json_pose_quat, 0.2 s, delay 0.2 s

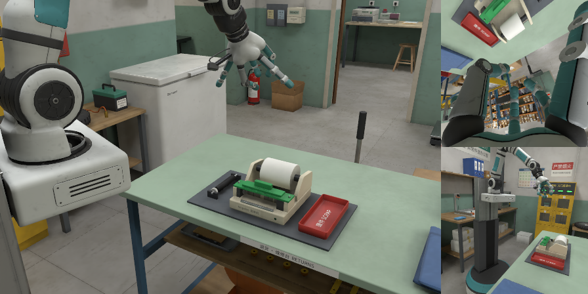R 647 57 449, 55 5 -84, 79 29 53, 39, tips 0 -28 146, 113 -37 129, 16 22 146, -16 22 147, -113 -37 129. Camera -114 -732 711, 57 72 -39, 78 -62 -2
{"arm": {"position": [0.647, 0.057, 0.449], "rotation": [0.216, 0.564, 0.774, 0.188], "gripper": 0.039, "thumb": [0.000, -0.028, 0.146], "index": [0.113, -0.037, 0.129], "middle": [0.016, 0.022, 0.146], "ring": [-0.016, 0.022, 0.147], "little": [-0.113, -0.037, 0.129]}}

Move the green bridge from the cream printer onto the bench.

{"arm": {"position": [0.648, 0.056, 0.405], "thumb": [0.000, -0.028, 0.147], "ring": [-0.017, 0.022, 0.146]}}
